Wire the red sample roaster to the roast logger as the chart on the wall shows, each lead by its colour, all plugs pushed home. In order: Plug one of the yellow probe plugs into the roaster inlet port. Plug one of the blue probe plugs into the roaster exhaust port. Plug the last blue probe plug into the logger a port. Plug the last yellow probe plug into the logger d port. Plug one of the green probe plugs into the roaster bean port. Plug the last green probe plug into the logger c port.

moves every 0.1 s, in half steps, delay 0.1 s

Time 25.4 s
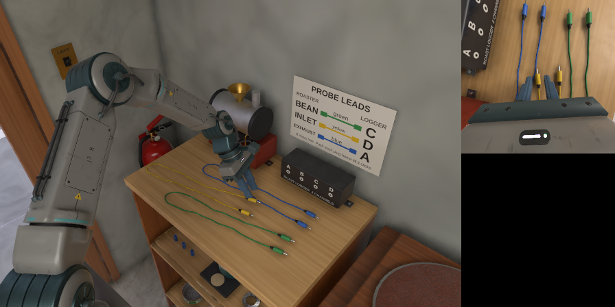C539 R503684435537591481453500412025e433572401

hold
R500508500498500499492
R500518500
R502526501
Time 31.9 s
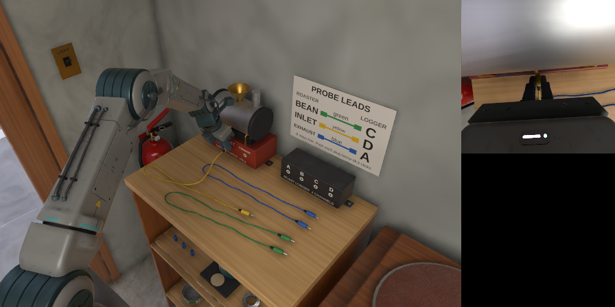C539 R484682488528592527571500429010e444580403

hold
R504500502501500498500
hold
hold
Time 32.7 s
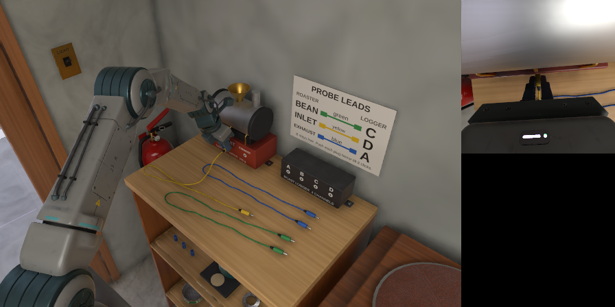C539 R484682488529591529571500429010e443579403

hold
R501500498499500502500
R500500500
hold
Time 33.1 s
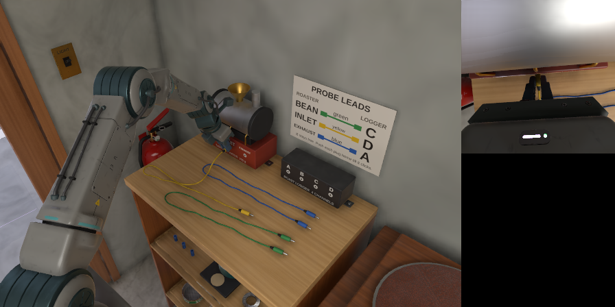C539 R484682488529591529571500430010e443579403

hold
R500500500500500500515
R502500501
hold
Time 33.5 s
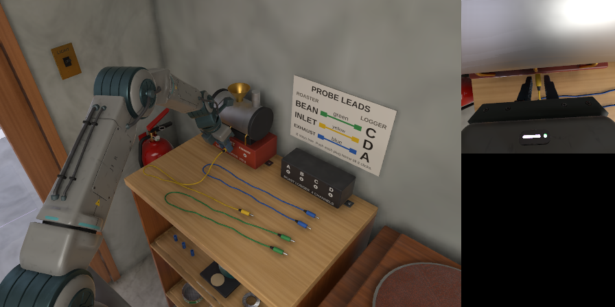C539 R484682488529591529571500429025e443579403

hold
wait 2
R496488494
R489470484
R493454466500504500500
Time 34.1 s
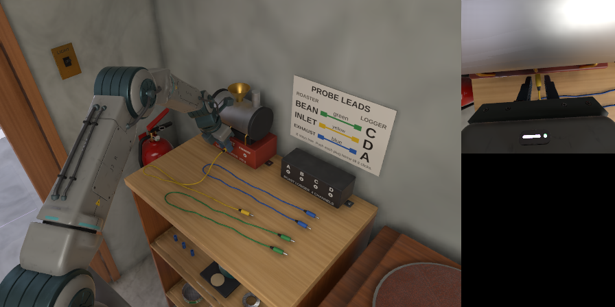C539 R484681488528592529571500430025e443578402

R508446442500510500500
R526452431500518500500
R540474435500528500500
R547492444500536500500
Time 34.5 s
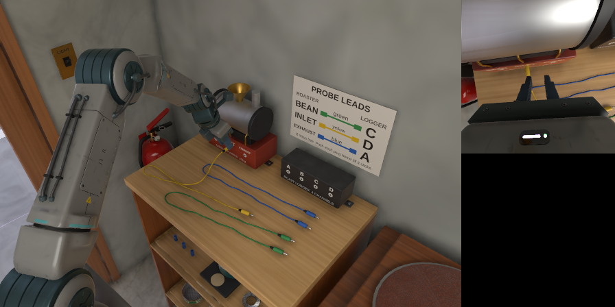C539 R486671477531591527566500424025e441566395

R549500449500538500500
R551500448500538500500
R552502447500538500500
R550502448499538497500
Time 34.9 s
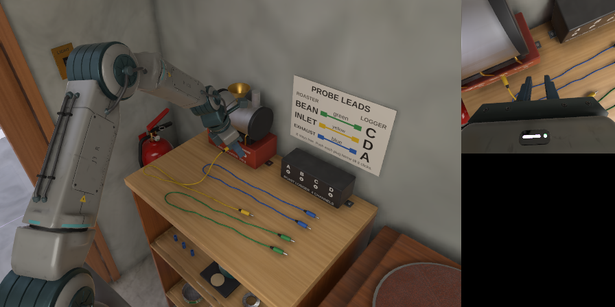C539 R496670465537591518542501409025e440564394

R549500449499538497500
R547500449500538500500
R550502446500538500500
R550502448500538500500
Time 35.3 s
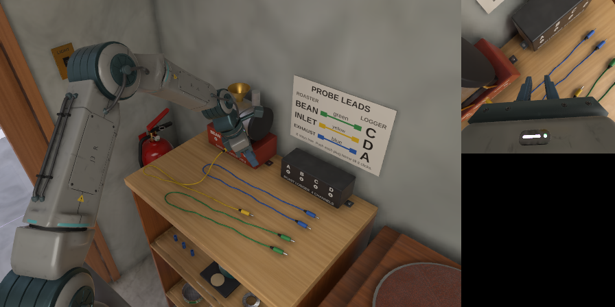C539 R507670454541591506515500401025e440564394

R547500449500538500500
R548500447500538500500
R547500449498538499500
R546502451499538497500
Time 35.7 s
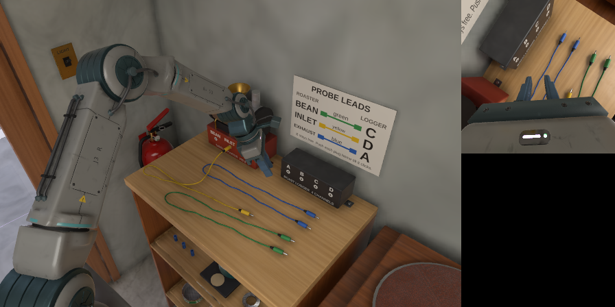C539 R518670442541591494485500401025e443566395

R547504449501538498500
R549506449500536500500
R551512450500536500500
R552526453500534500500
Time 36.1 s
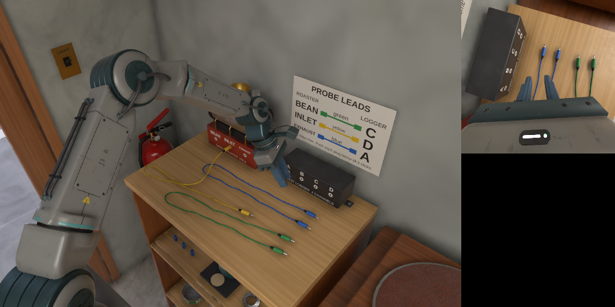C539 R528671431538591483458500409025e448570396

R556542453498528499500
R554550463498518499500
R541548477500508500500
R524534486
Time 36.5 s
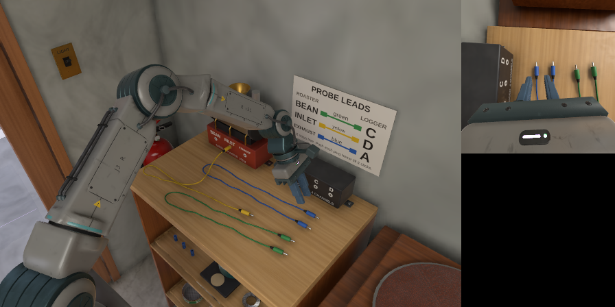C539 R540679422534591474440500420025e457579398

hold
R502504501
R499500502
hold
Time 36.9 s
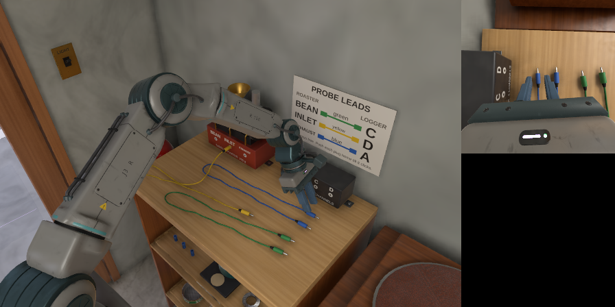C539 R543684420534591474439500421025e460582398

R500504500
R501514498500504500500
R501524498500506500500
R502528501500506500500
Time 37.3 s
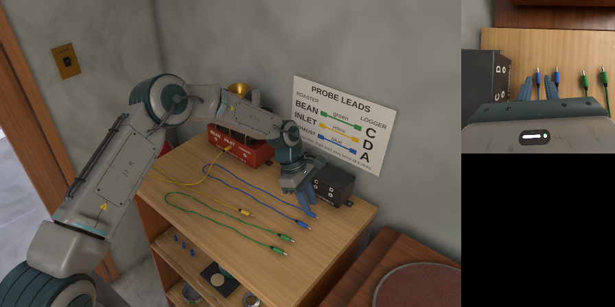C539 R543685420533591474438500421025e461583399

R501526503500504500500
R499522502
R500514500
hold
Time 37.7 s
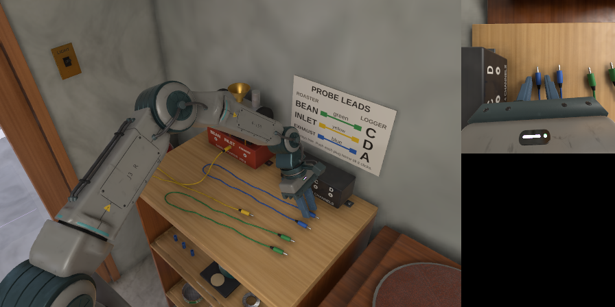C539 R543691421532591473436500423025e462588400

hold
R500502500500500500475
hold
hold
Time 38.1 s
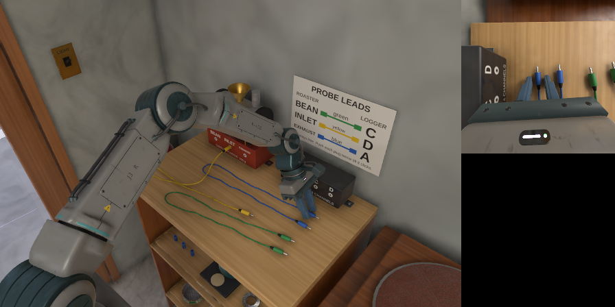C539 R543691421533591473436500423020e462588400

hold
hold
hold
R494480504
R485456509
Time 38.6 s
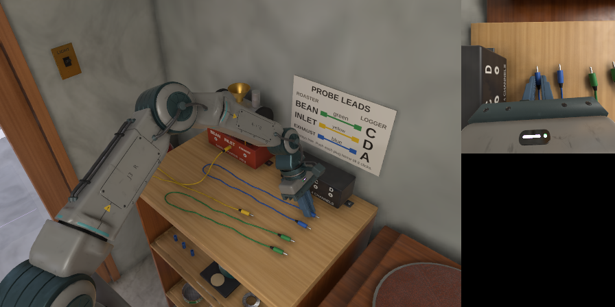C539 R543691421532591473436500423011e462588400

R477432516500490500500
R470424524500478500500
R465434528500470500500
R465452530500466500500
